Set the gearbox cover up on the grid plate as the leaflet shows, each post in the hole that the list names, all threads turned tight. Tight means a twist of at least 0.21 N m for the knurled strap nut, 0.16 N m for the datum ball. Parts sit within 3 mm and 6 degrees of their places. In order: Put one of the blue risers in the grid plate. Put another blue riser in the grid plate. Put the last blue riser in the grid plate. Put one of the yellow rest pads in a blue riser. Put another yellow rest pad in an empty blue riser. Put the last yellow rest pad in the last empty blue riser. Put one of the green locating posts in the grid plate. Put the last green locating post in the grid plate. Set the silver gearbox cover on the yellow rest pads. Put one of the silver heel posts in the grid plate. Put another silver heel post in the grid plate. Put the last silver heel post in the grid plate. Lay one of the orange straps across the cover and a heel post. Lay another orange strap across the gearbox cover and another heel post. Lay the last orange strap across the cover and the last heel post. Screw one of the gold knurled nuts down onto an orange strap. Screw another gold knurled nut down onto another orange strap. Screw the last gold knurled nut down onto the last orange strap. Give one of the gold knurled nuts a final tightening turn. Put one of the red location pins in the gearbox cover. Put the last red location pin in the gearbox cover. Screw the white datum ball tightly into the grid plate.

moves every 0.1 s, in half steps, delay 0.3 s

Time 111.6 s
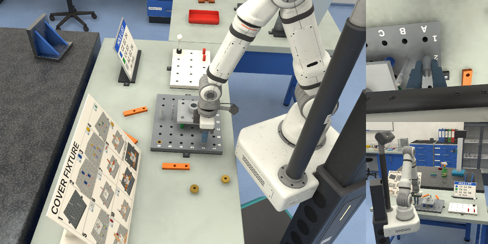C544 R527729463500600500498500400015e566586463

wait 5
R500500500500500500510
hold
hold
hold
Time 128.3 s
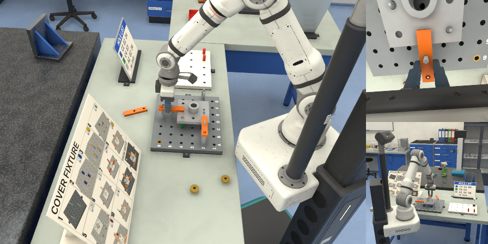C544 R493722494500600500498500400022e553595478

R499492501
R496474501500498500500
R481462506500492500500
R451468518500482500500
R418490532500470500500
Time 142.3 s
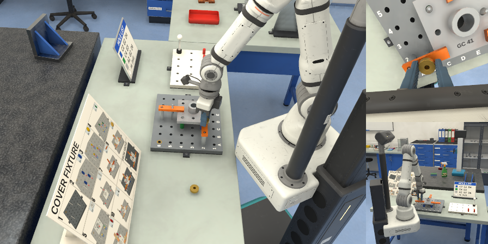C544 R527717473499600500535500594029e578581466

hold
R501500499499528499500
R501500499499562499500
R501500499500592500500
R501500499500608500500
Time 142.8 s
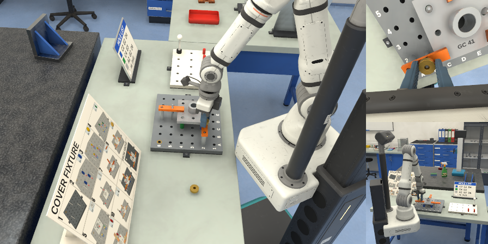C544 R527718473499600500535500594029e577581466

R501500499500618500500
R501500499500620500500
R501500499499620499500
R501500499499620499500
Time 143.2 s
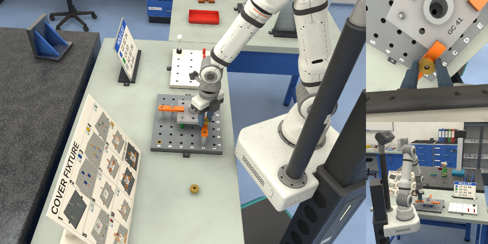C544 R527718473500600500588500547029e577581466

R501500499500620500500
R501500499500620500500
R503500497500620500500
R503500497500620500500
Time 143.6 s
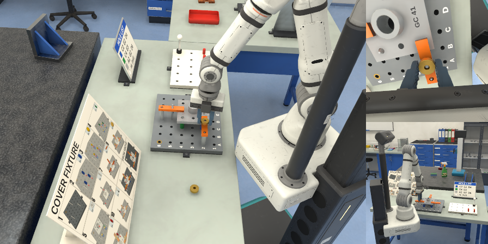C544 R527719473500600500592500461029e577581466

R503500497500620500500
R503500497500620500500
R503500497500620500500
R502500496500620500500
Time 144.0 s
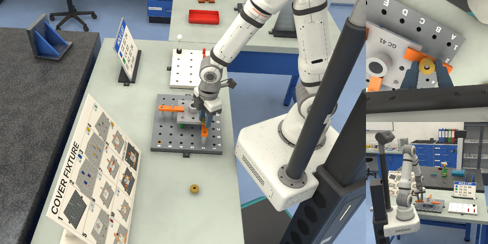C544 R527719473500600500539500408029e576581466

R502500496500620500500
R500500497500620500500
R500500497499620501500
R500500497499620501500
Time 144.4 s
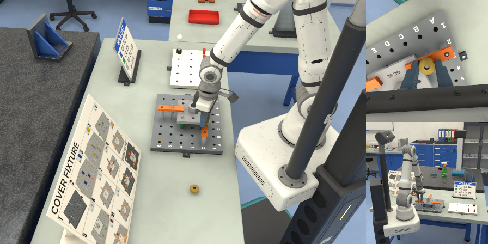C544 R527719473500600500444500417029e576581466

R500500497500620500500
R500500497500620500500
R500500497499620501500
R500500497499620501500
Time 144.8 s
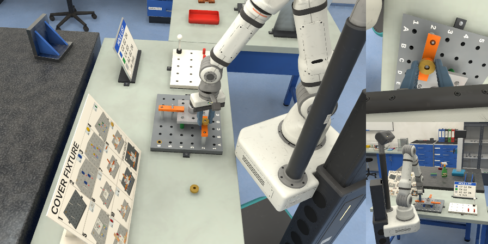C544 R527719473500600500400500491029e576581466

R500500497500620500500
R500500497500618500500
R501500499500602500500
R500500500500578500500
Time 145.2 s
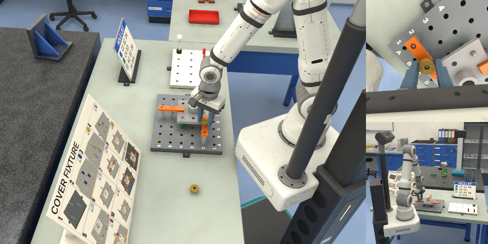C544 R527719473500600500430500571029e576581466

R500500500500544500500
hold
hold
hold
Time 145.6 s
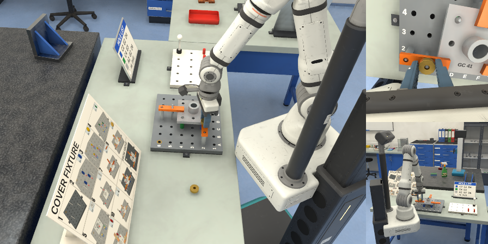C544 R527719473500600500489500599029e576581467

R500500500500498500510
R500500500500492500506
R500500500500468500500
R500500500500440500500
R501500499500412500500
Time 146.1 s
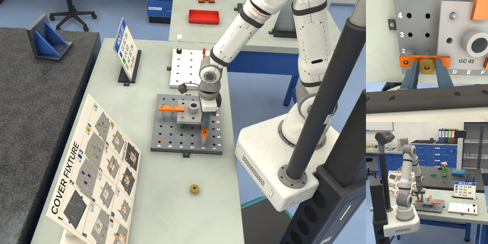C544 R527719473500600500491500600029e576581467

R501500499500390500500
R499500499500380500500
R500500500500378500500
R500500500500378500500
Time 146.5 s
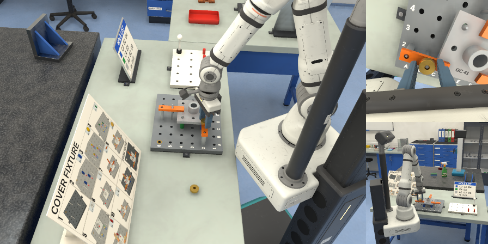C544 R527719473500600500443500582035e576581466

R500500500500378500500
R500500500500378500500
R500500500499378499500
R500498500499378499500
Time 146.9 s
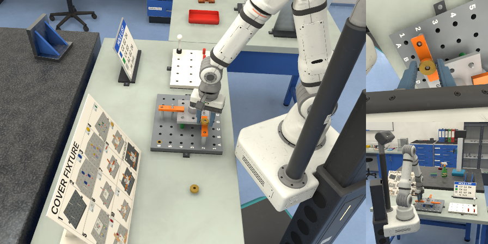C544 R527719473500600500400500507035e576581466

R500500500500378500500
R500500500500378500500
R500500500500378500500
R500500500500378500500
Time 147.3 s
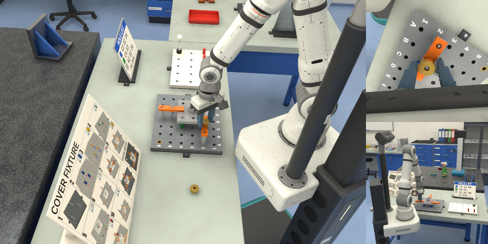C544 R527719473500600500433500426035e576581466

R500500500500380500500
R500498500500380500500
R500500500500378500500
R500500500500378500500
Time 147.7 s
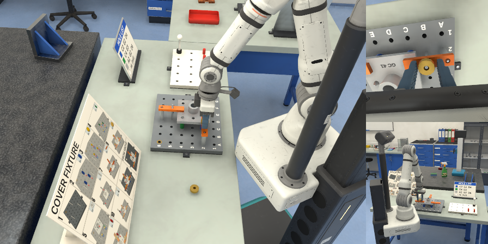C544 R527719473500600500505500400035e576581466

R500500500500378500500
R500500500500378500500
R500500500500378500500
R500500500500378500500
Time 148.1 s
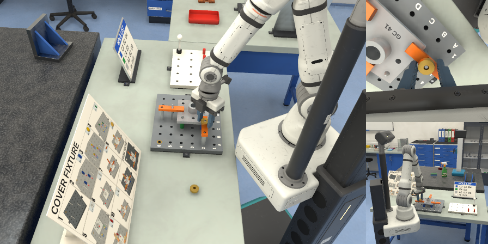C544 R527719473500600500581500441035e576581466

R500498500500382500500
R500498500500398500500
R500500500500420500484
R500500500500454500500
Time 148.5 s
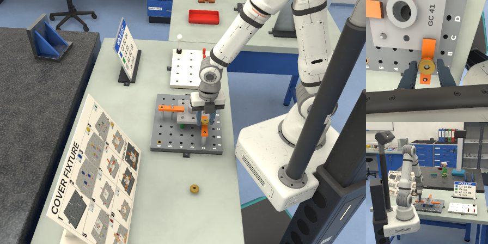C544 R527719473500600500596500527035e576581467

R500500500500492500500
R500500500500530500500
R500500500500560500500
R500500500500590500500
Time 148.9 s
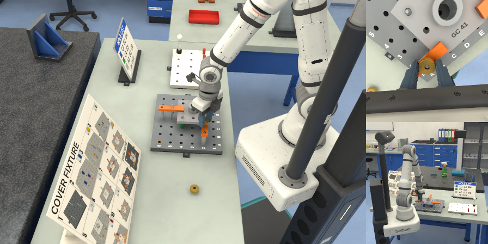C544 R527719473500600500565500576029e576581466

R500500500501612501500
R500500500501620501500
R500500500500622500500
R501500501500622500500
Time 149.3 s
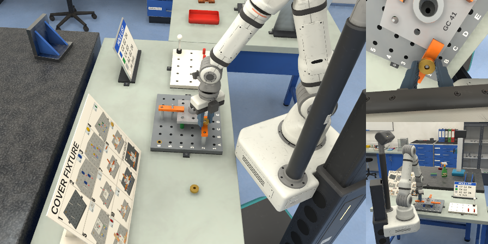C544 R527719473500600500590500544029e576581467

R503500500500622500500
R503500500500622500500
R503500500500622500500
R503500500500622500500
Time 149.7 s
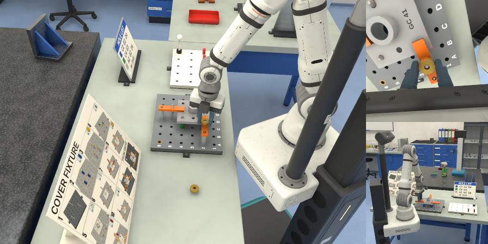C544 R527719473500600500585500448029e576581466

R504500499500622500500
R504500499500622500500
R504500499500622500500
R503500497500622500500
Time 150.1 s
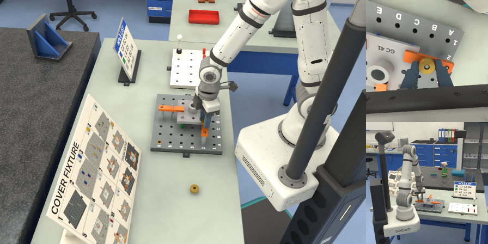C544 R527719473500600500512500401029e576581467

R503500497500622500500
R503500497500622500500
R503500497499622499500
R502500496499622499500
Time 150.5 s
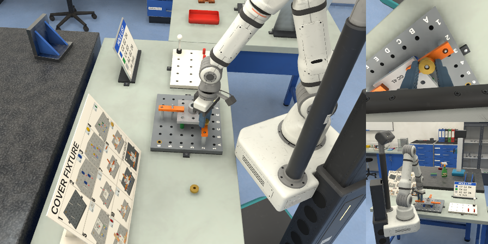C544 R527719473500600500430500428029e576581467

R502500496500622500500
R502500496500622500500
R502500496500622500500
R502500496499622501500
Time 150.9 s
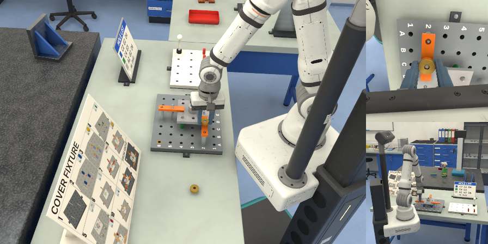C544 R527719473500600500401500510029e576582467

R500500497499618501500
R500500497500604500500
R500500497500582500500
R500500497500548500500
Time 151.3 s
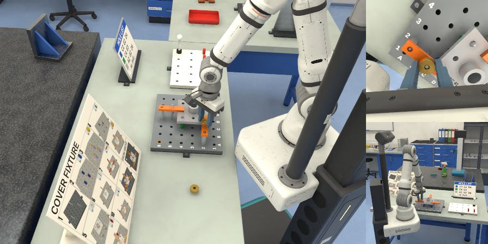C544 R527719473500600500437500578029e576581467

hold
hold
hold
R499500499500496500510
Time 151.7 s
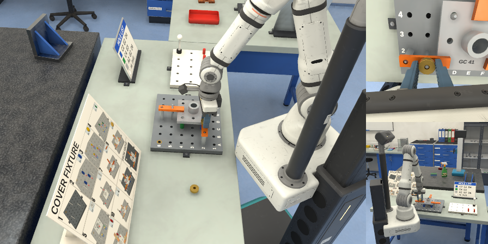C544 R528719473500600500492500600029e576581467

R499500499500490500506
R499500499500468500500
R499500499500440500500
R499500499500408500500
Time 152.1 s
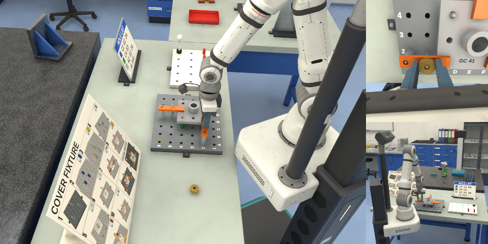C544 R528719473500600500490500599029e576582467

R500500497500386500500
R500500497500378500500
R500500500500378500500
R500500500500378500500
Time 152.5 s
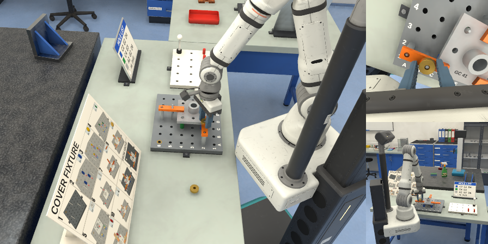C544 R527719473500600500444500583035e576582467

R500500500500378500500
R500498500500378500500
R500498500499378499500
R500500500499378499500
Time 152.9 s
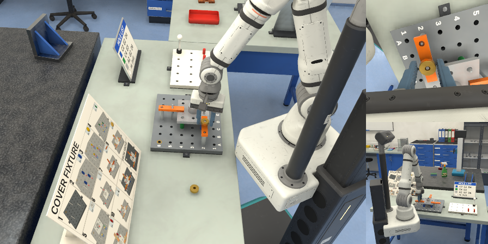C544 R527719473500600500400500507035e576582466

R500500500500380500500
R500500500500378500500
R500500500500378500500
R500500500500378500500
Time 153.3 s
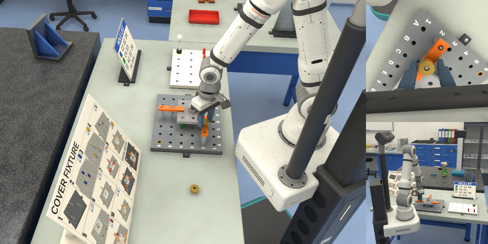C544 R527719473500600500440500420035e576581466

R500500500500378500500
R500500500500378500500
R500500500500378500500
R500500500500378500500
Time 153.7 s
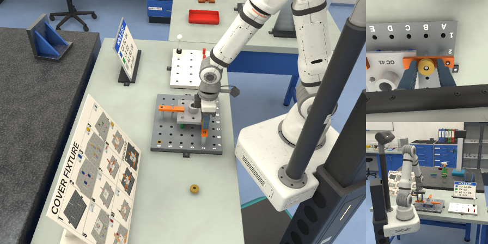C544 R527719473500600500515500401035e576582466

R500498500500378500500
R500498500500378500500
R500500500500378500500
R501500501500380500500
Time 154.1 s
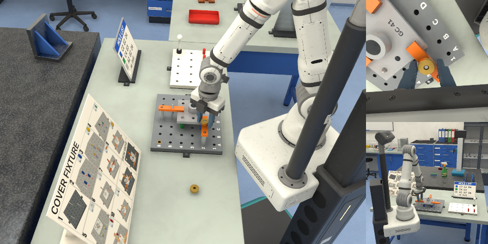C544 R527719473500600500587500450035e576582466

R500500500500382500500
R500500500500396500500
R500500500500420500485
R500500500500456500500
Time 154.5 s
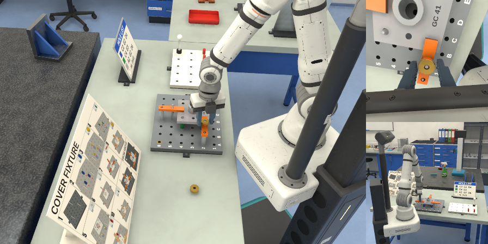C544 R527719473500600500589500546035e576582466

R500500500500492500500
R500500500500528500500
R500500500500560500500
R500500500500590500492
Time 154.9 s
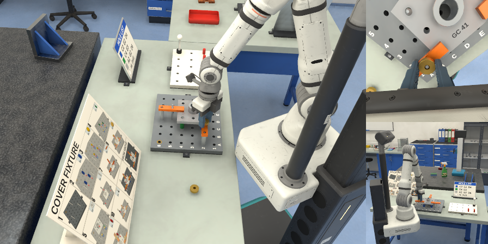C544 R527719473500600500567500575028e576582466

R500500500500610500500
R500500500500618500500
R500500500500622500500
R501500501500622500500
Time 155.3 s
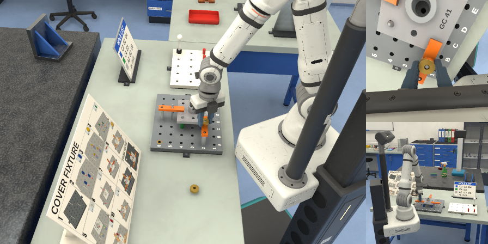C544 R527719473500600500597500524027e576582467

R501500501500622500500
R503500500500622500500
R503500500500622500500
R503500500500622500500
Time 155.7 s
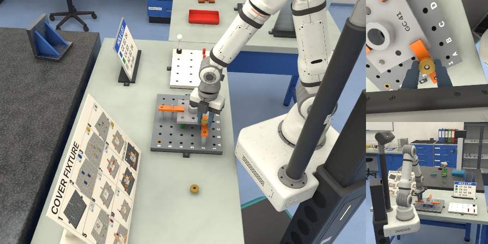C544 R527719473500600500586500448027e576582467

R504500499501622499500
R504500499501622499500
R504500499500622500500
R503500497500622500500
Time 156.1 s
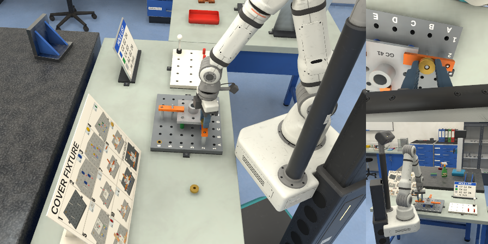C544 R527719473500600500501500400027e576582467

R503500497500622500500
R503500497500622500500
R503500497500622500500
R502500496500622500500
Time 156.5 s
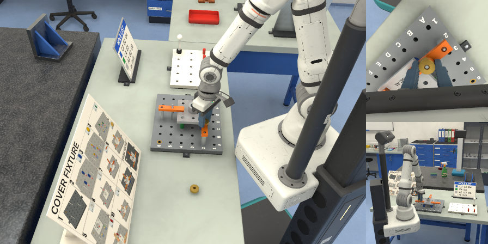C544 R527719473500600500430500428027e576582467

R502500496500622500500
R502500496500622500500
R502500496500622500500
R502500496500622500500
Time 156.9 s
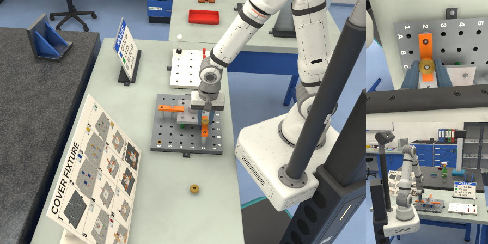C544 R527719474500600500402500521027e576582467

R500500497500618500500
R500500497500602500500
R500500497500580500500
R500500497500546500500
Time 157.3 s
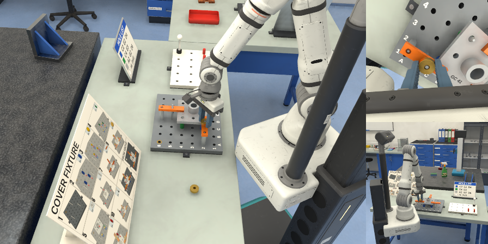C544 R528719473500600500455500589027e576582467

hold
hold
hold
R499500499500496500510
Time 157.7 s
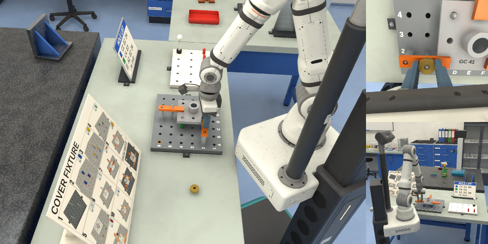C544 R528719473500600500491500600027e576582467

R499500499500490500508
R499500499500468500500
R500498500500440500500
R500498500500410500500
R500500500500390500500
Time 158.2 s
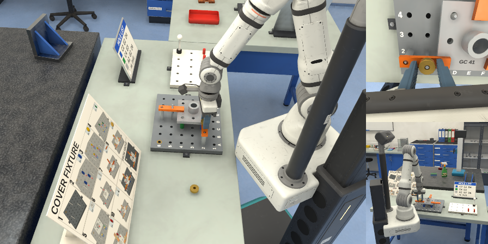C544 R527719473500600500489500599037e575582467

R500500500500380500500
R500500500500378500500
R500500500500378500500
R501500499499378499500
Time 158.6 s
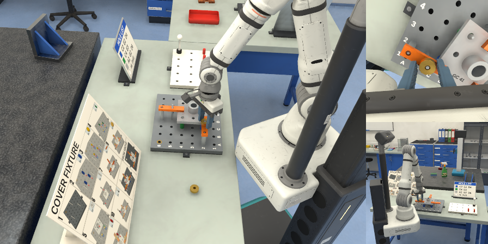C544 R527719473500600500434500575035e576582466

R500500500499378499500
R500500500500378500500
R500500500500378500500
R500500500500378500500
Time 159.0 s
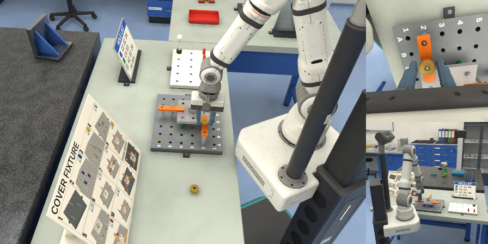C544 R527719473500600500401500484035e576582467

R500500500500378500500
R500500500500378500500
R500498500500378500500
R500498500500380500500
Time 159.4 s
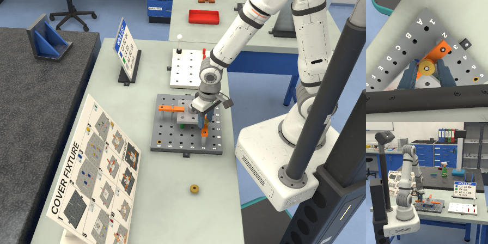C544 R527720473500600500451500413035e576582467

R500500500500378500500
R500500500500378500500
R500500500500378500500
R500500500500378500500
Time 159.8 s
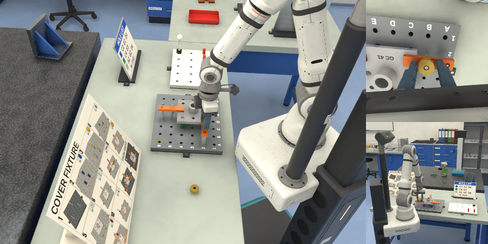C544 R527719473500600500527500404035e576582467

R500500500500378500500
R500500500500378500500
R500500500500378500500
R500500500500382500500
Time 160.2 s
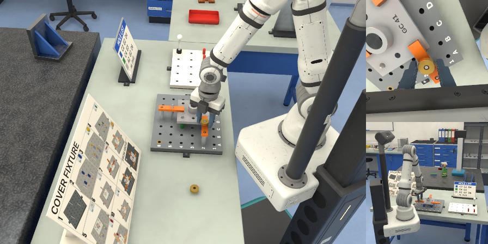C544 R527719473500600500596500472035e575582467

R500498500500398500500
R500498500500420500484
R500500500501456501500
R500500500500492500500
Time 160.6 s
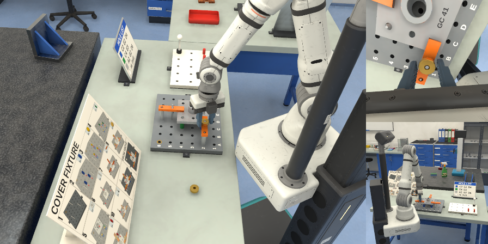C544 R527720473501600500583500555035e575582467

R500500500500530500500
R500500500499560501500
R500500500499590501500
R500500500500610500500
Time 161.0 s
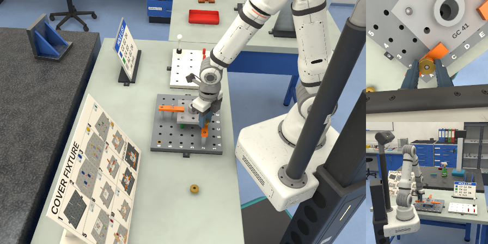C544 R527719473500600500566500575028e575582466

R500500500500620500500
R500500500500622500500
R501500501500622500500
R503500500500622500500
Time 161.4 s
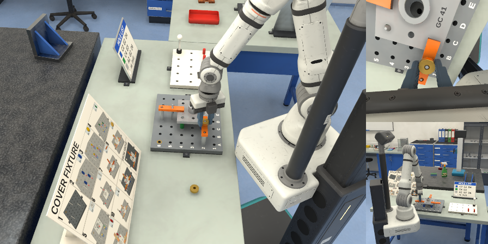C544 R527719473500600500597500524027e576582467

R503500500500622500500
R503500500500622500500
R503500500500622500500
R504500499500622500500
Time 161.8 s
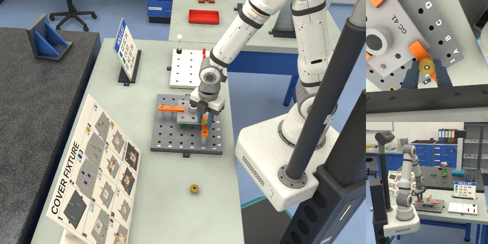C544 R527720473500600500572500431027e575582467

R504500499500622500500
R504500499500622500500
R503500497500622500500
R503500497500622500500
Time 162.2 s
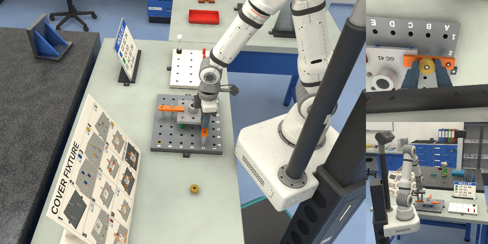C544 R527720473500600500491500400027e575582467

R503500497500622500500
R503500497500622500500
R502500496500622500500
R502500496500622500500
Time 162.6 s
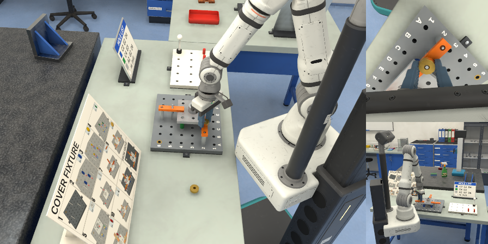C544 R527720473500600500416500445027e575582467

R502500496500622500500
R502500496500622500500
R502500496500622500500
R500500497500618500500
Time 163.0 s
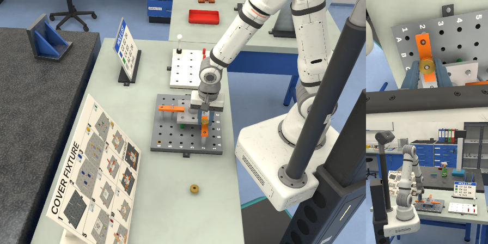C544 R527720474500600500405500531027e575582467

R500500497500602500500
R500500497500580500500
R500500497500546500500
hold
